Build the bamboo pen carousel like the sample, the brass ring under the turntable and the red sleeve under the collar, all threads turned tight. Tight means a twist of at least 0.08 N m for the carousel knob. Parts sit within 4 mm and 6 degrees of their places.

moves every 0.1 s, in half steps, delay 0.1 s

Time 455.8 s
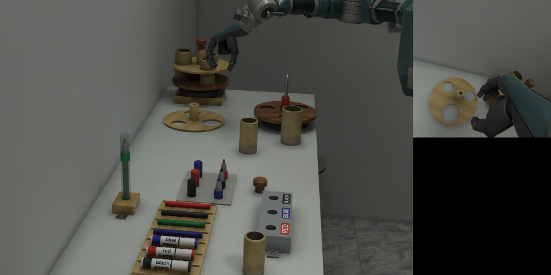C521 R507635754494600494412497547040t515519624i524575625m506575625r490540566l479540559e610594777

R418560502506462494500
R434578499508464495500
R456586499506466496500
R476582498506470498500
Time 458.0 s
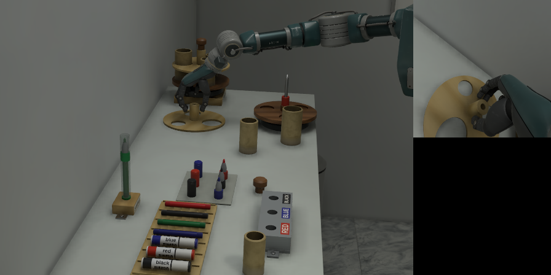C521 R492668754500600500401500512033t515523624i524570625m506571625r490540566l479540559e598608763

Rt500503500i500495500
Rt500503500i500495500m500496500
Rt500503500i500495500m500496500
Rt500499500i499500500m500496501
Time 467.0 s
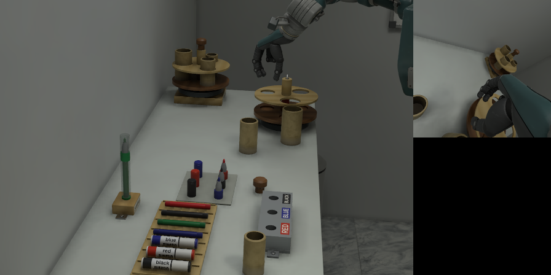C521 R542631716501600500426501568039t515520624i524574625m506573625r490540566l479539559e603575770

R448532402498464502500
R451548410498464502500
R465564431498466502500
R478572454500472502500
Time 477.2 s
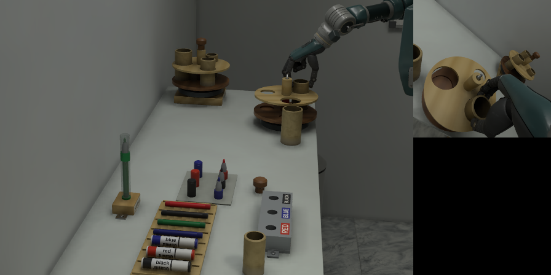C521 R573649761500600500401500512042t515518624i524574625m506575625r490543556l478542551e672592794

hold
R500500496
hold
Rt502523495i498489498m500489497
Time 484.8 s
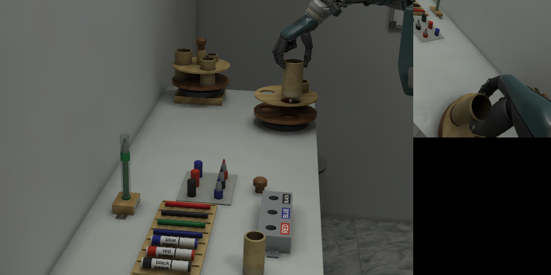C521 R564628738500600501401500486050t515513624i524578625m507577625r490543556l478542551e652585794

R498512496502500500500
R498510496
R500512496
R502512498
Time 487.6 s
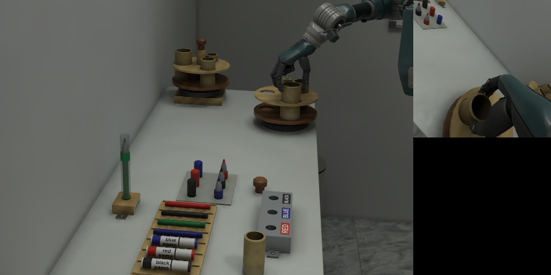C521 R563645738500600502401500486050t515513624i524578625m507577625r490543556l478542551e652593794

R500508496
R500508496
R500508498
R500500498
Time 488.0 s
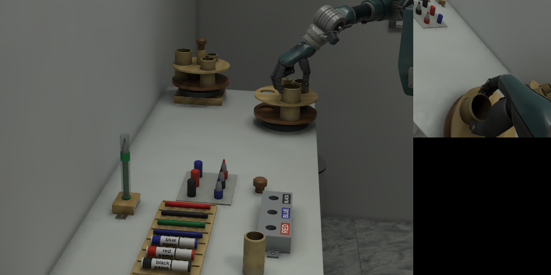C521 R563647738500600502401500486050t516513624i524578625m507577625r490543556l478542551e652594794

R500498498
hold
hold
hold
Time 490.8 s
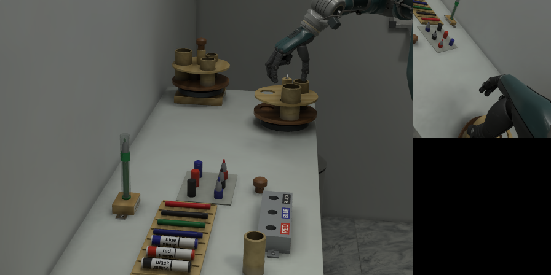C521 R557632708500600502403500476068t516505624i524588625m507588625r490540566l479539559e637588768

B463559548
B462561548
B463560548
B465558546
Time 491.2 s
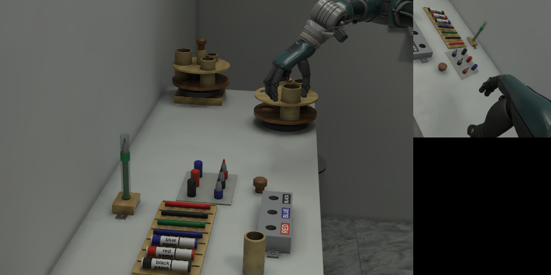C521 R554632666499600502407500464068t516505624i524588625m507588625r490540566l479539559e626588737

B467554543
R500500500 B471548538
B475541532
B481533526
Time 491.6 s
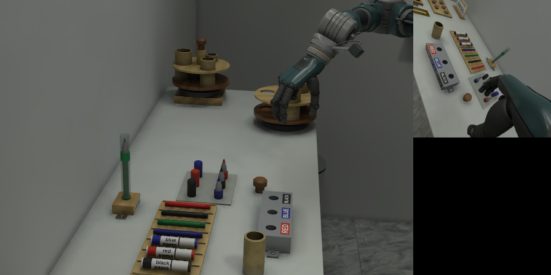C521 R556632629499600502412500453068t516505624i524588625m507588625r490540566l479539559e619588710

B486524518
B493513511
hold
hold
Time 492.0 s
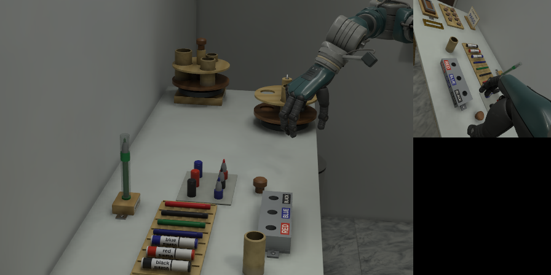C521 R557631615499600502414500449068t516505624i524588625m507588625r490540566l479539559e617588701

hold
hold
hold
hold
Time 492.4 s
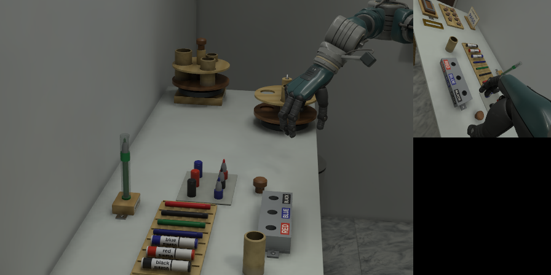C521 R557632616499600502414500449068t516505624i524588625m507588625r490540566l479539559e617588701

hold
hold
R493500481500502500500t499502500i500497500m500498500
R485500459500506500500t499505500i500494500m500495500
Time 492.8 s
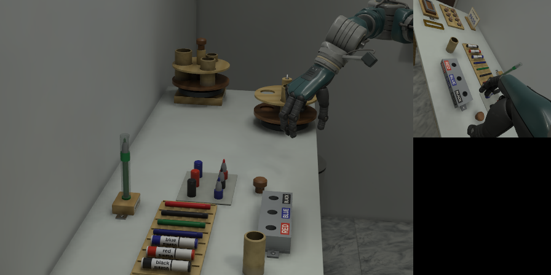C521 R557632615499600502414500449068t516505624i524588625m507588625r490540566l479539559e616588700

R475500434500508500500
R468500419500510500500t500505500i500496500m500495500
R463498409500512500500t500502500m500499500
R460498403500514500500t501510499i499495500m499495499r500500499l500500499
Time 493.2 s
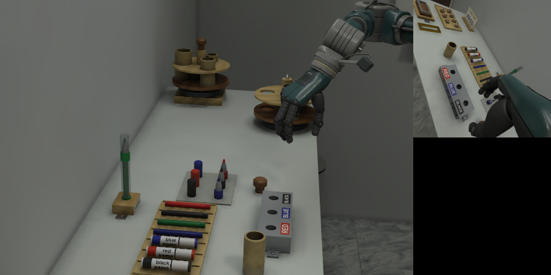C521 R552632602500600502411500454057t515510624i524582625m507583625r490540566l479539559e601588689

R458498400500514502500t500501500i500499500m500499500r500500501l501500500
R458500400500514502500i500501500r500500501
R460500401500514502500t500497500l500500501
R460500401500514502500t500499500
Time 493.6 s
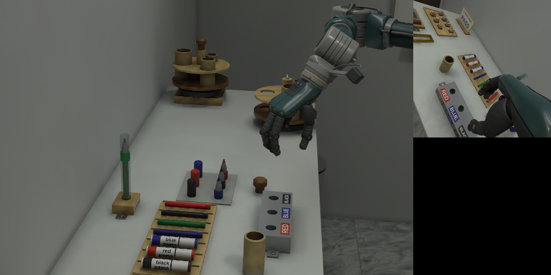C521 R543632582500600502407501463053t515513624i524581625m507581625r490540566l479539559e585587669

R458500398500514502500
R458502398498514502500
R460510401498514502500
R461522405498512500500
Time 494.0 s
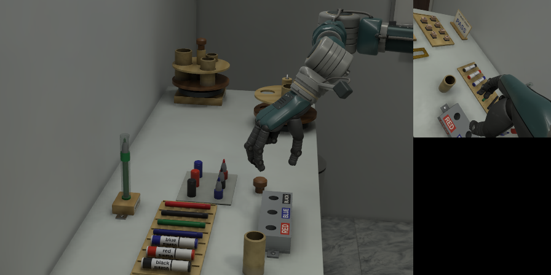C521 R534632562500600501404500473054t515512624i524581625m507581625r490540566l479539560e577587648

R465542413500512500500
R468560425500514502500
R480572446500514502500
R488572469498510502500
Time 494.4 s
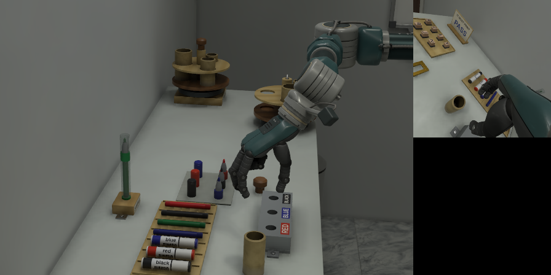C521 R527641545500600501402500482054t515512624i524581625m507581625r490540566l479539560e574592630

R497562488498506502500
R500546498500504502500
R502524500
R502510500500502500500
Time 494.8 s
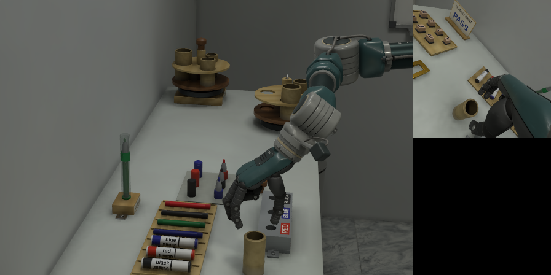C521 R526653543500600500401500486054t515512624i524581625m507581625r490540566l479539560e575597627

hold
hold
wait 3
R502498502
hold
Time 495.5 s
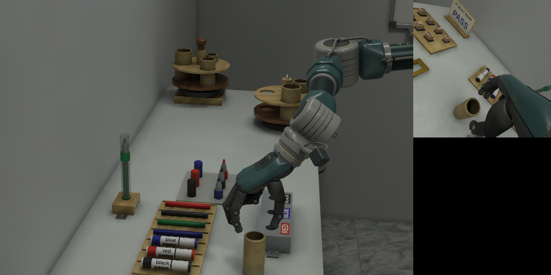C521 R526653543500600500401500487054t515512624i524581625m507581625r490540566l479539560e575597627

hold
hold
R499516492500498500500
R497534486
R499538488e503528484
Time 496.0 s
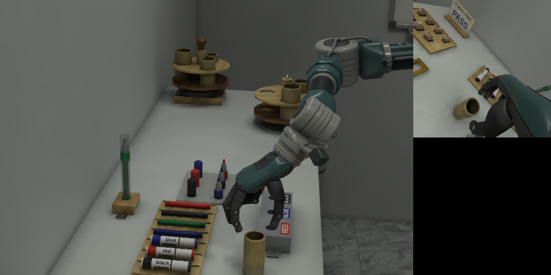C521 R526656542500600500401500486054t515512624i524581625m507581625r490540566l479539560e575599626

R500528496e504530494
R502514500
hold
hold
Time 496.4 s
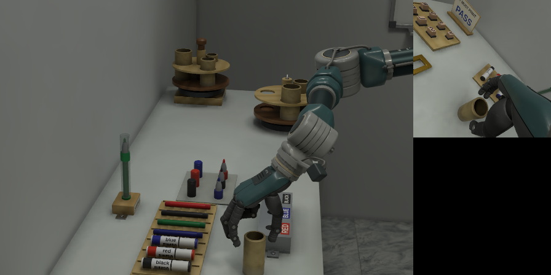C521 R525660541500600500401500486054t515512624i524581625m507581625r490540566l479539560e575603625

Rt500503500i500497500m500497500
Rt500505500i500495500m500495500
R502500500t500505500i500495500m500495500
Rt500504500i500495500m500495500
Rt500504500i500495500m500495500
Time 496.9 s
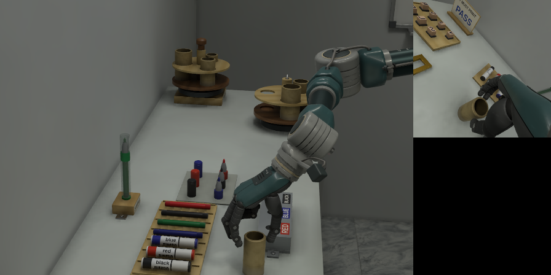C521 R525660541500600500401500486044t515517624i524576625m507576625r490540566l479539560e575603625

Rt500504500i500495500m500495500
Rt500504500i500495500m500495500
Rt500499500i499500500m500495500
Rt500508499i499497500m500497499r500500499l500500499
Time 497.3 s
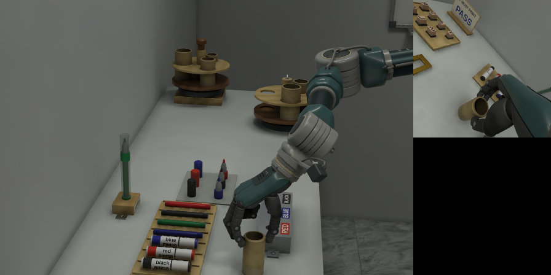C521 R525660541500600500401500486037t515519625i524572626m507571626r490540566l479539560e575603625

Rt501518496i499492498m499494497r500500497l501500497
R502496498t502523495i499490498m499492497
R502486500t502520495r500500497l501501497
R502468500t502521495i499488497m500489497r500500497l501500497
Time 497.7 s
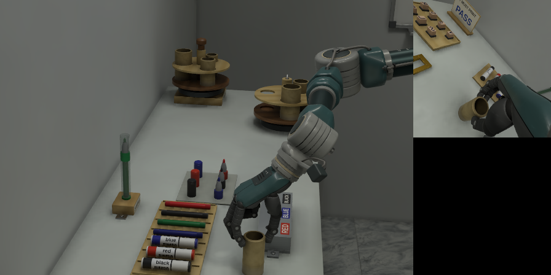C521 R525660541500600500401500486035t515521624i523571625m506571625r490540564l479539557e575602625

R502444502500504500500t501522495r500500497l500500498
R502422504500508500500r500500497l500500498
R502404520500512500500
R507396539500514500500r500500497l500501498
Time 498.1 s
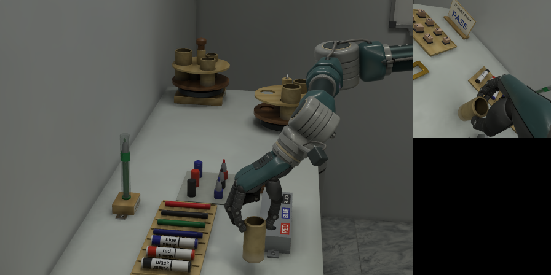C521 R525648542500600500401500489035t515521624i524571625m506570625r491540560l479539554e574594627

R511406565500516500500e500460550
R513426585500518500500t502525493i498487497m500488496r499501498l500501498
R514452603500518500500
R513472613500518500500r500501499l500501499
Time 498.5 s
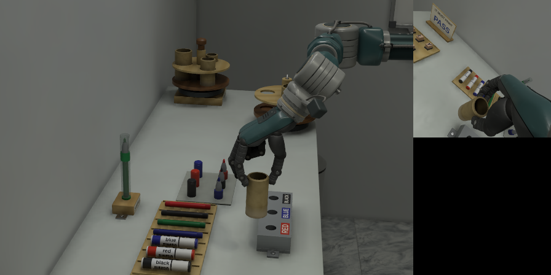C521 R527631556500600500400500501034t515521624i524571625m507570625r490541557l479541552e575587640

R515488618500516498500r500501499l500501499
R515496618502518498500
R517498616502518500500
R517500616502518500500t502522494i499488497m499489496r500502499
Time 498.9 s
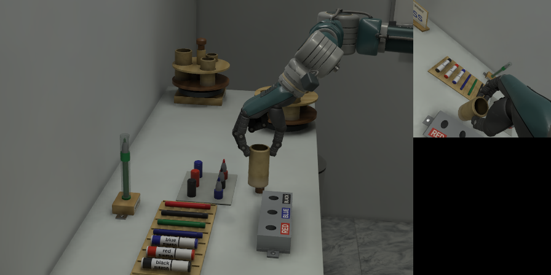C521 R529629580500600500401500513034t515521624i523571625m507570625r490542556l478542551e581586659

R515500616500516500500t502520496i499489498m499490497
R515500616500516498500t502517496i499491498m499492497
R515500616500518498500e556510583
R515500614500518500500
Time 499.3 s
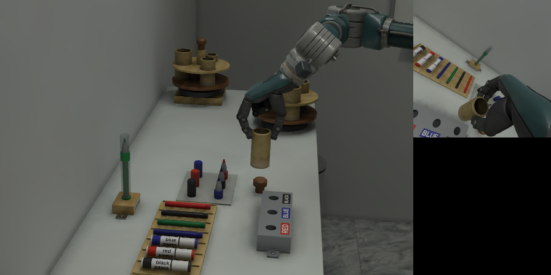C521 R532629604500600499403500525035t515521624i524571625m506570625r490543556l478542551e591587677

R515500614502518500500
R515498616502516500500
R515500616502516498500
R515500616500518498500
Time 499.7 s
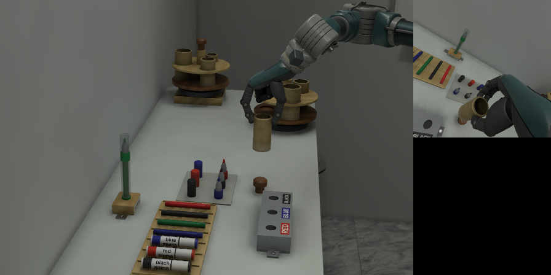C521 R534629628500600500407500536035t516521624i524571625m506570625r490543556l478542551e604588692

R515500614500518500500
R515498616500518500500
R517498616502518500500t500517496
R515498616502518500500
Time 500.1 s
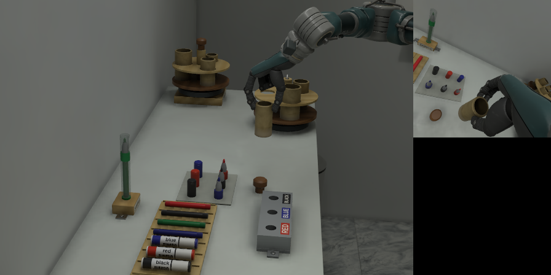C521 R537629652500600499412501547035t516521624i524571625m506570625r490543556l478542551e619588702

R515500616502518500500
R515500616500516500500
R515500616500516500500
R515498616500518502500
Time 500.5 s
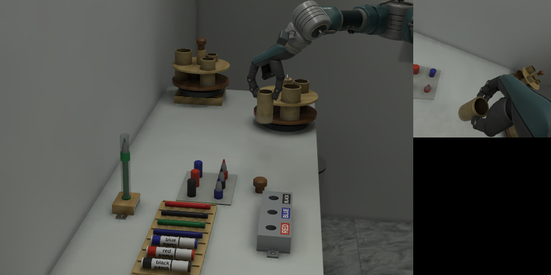C521 R539629676500600499418501558035t515521624i523571625m506570625r490543556l478542551e632589707

R515498614502518500500e551496516
R515498614502518500500e545496512
R515498616502518500500e537496509
R515500616500518500500
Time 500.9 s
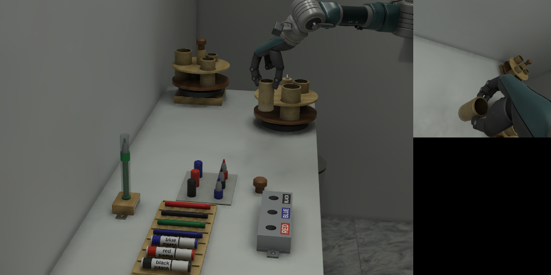C521 R542629700500600500426500567035t515521624i523571625m506570625r490543556l478542551e641589710

R515498616500516500500
R515498614502516500500t501519496i499490498m501492498
R515498616502518502500t501518496i499491498
R515498616502518502500t501520495i499489497m500491497
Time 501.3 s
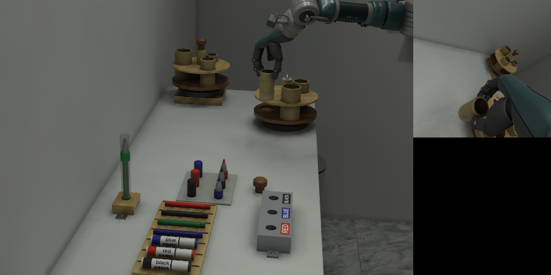C521 R544629724500600500434501575035t515521624i524571625m506570625r490543556l478542551e644589711

R515498616502518500500t501522494i499488497m499489496
R515498614502516500500t502525493i498487497m499488496
R512500599502516500500
R512504583502514502500
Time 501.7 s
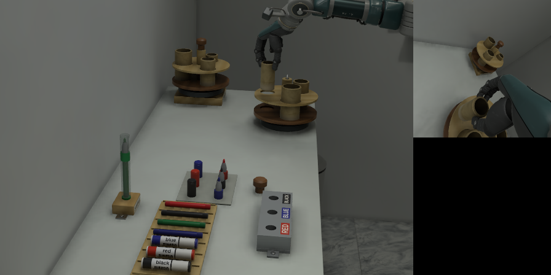C521 R547629748500600500444500583034t514521624i523571625m506570625r490543556l478542551e642589710

R510508557
R507510535502506500500
R503508512t502521495i499488497m500490497
Rt501517497i499490498m500492498
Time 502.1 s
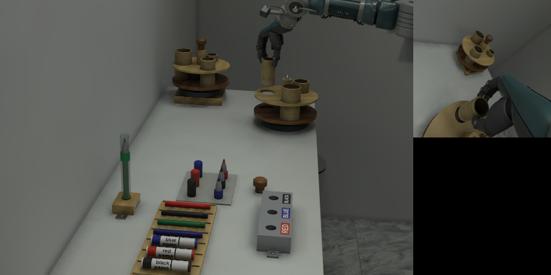C521 R548632759500600500449500586034t515521624i523571625m506570625r490543556l478542551e640590710

hold
Rt502517496
Rt502518496i499491498
R502496498
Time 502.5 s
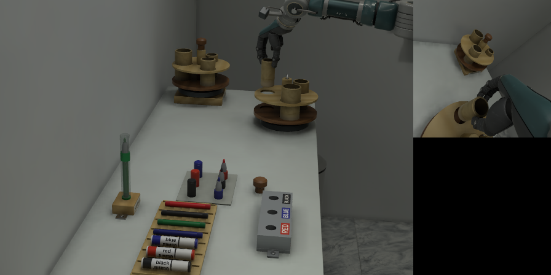C521 R548632759500600500449500586035t515521624i523571625m506570625r490543556l478542551e640590710

R502498498
R502502496498500500500
R502506494
R502508494
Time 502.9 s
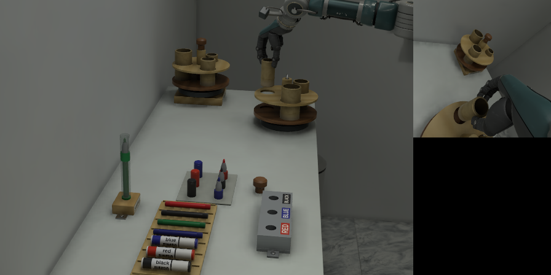C521 R548632759500600499449501586035t515521624i523571625m506570625r490543556l478542551e640590710

R504510494
R504510496
R504510496
R502510496
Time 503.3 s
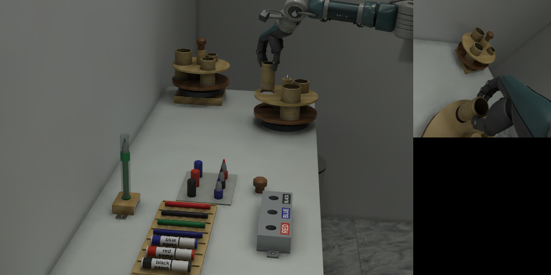C521 R548635759500600499449501586035t515521624i523571625m506570625r490543556l478542551e640590710

R502510496
R502510498
R502510498
R502510498
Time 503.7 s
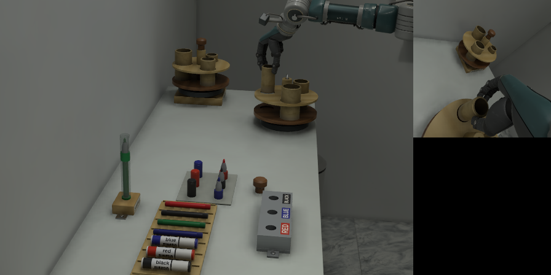C521 R548637759500600499449501586035t515521624i523571625m506570625r490543556l478542551e641591710

R502510496
R502510496
R502510496
R502508498
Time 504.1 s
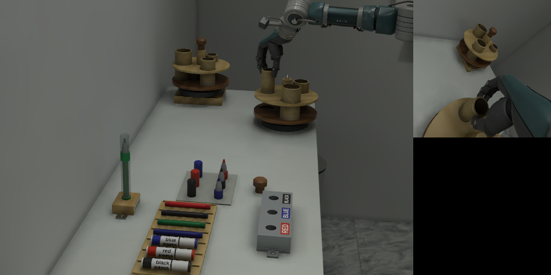C521 R548640759500600499449501586035t515521624i523571625m506570625r490543556l478542551e641592710

R502510496
R502510496
R502510496
R502510498
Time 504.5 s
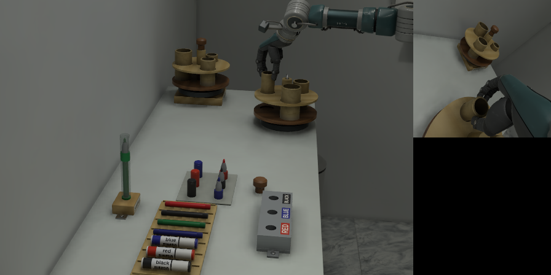C521 R548642759500600499449501586035t515521624i523571625m506570625r490543556l478542551e641592710

R502510496
R502510496
R502510496
R502510498
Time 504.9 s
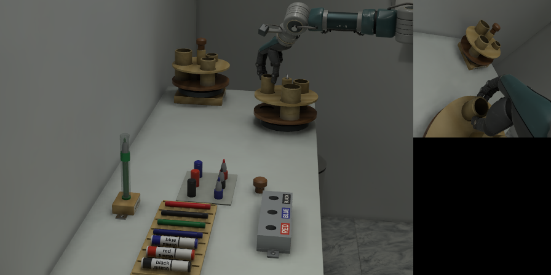C521 R548645759500600499449501586035t515521624i523571625m506570625r490543556l478542551e641593710

R502510498
R502510498
R502510496
R502510496
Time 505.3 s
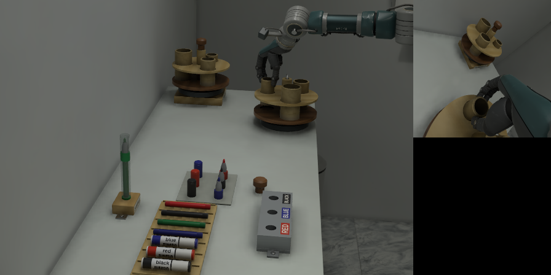C521 R548647759500600499450501586035t515521624i523571625m506570625r490543556l478542551e640593710

R502510496
R502508496
R502506496
R502506496
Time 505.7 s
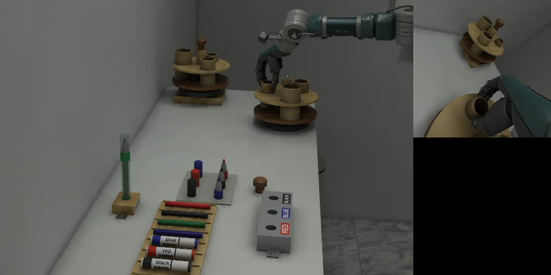C521 R548650759500600499449501586035t515521624i523571625m506570625r490543556l478542551e640594710

R502506496
R502506498
R502506498
R502506496
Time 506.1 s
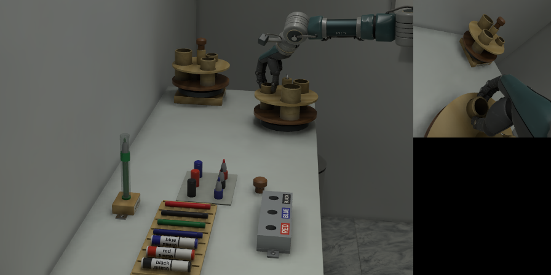C521 R548651759500600499449501586035t515521624i523571625m506570625r490543556l478542551e640594710

hold
Rt502520495i499490498m500490497
Rt502522494i499489497m500489496
Rt502525493i499487497m500488496
